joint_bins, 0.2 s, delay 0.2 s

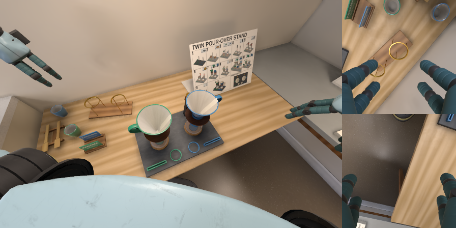R joints 93 90 -74 120 100 -106 -19, 362 -378 1021, 0 0 -100, 63 78 0, 112, tips 19 -66 131, 19 66 132, -19 66 132, -19 -66 131. L joints 141 98 -110 103 -88 113 72, 361 503 1066, 13 -5 -99, 42 91 1, 57, tips 18 37 131, 19 -37 131, -19 -37 131, -19 37 131. Torso joints 654. Base. Head 12 57. Camera 120 14 1341, 53 11 -84, 20 -98 0

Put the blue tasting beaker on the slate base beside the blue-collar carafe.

128 128 128 128 128 128 128 254 128 128 128 128 128 128 128 128 128 128 128 128 117 135 121 111 121 105 115 131 128 128 128 128 128 128 128 128 128 128 128 128 128 128 128 128 128 128
